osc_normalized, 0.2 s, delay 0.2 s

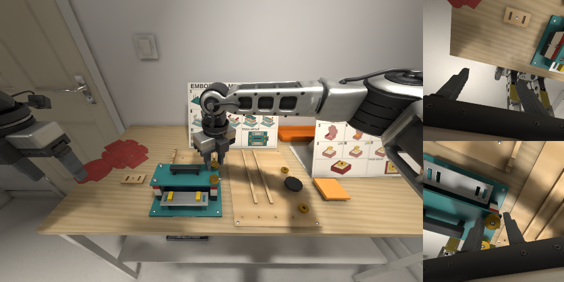R 439 -10 110, 0 0 -100, 55 -84 0, 36. L 329 335 191, 0 0 -100, 1 -100 0, 87. Base. Head 0 37. Camera 127 0 436, 80 0 -61, 0 -100 0

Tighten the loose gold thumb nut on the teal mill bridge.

[-0.002, 0.001, 0.000, -0.002, 0.000, 0.629, 0.34, 0.000, 0.000, 0.000, 0.000, 0.000, 0.000, -0.58, 0.000, 0.000, 0.000, 0.000, 0.000]
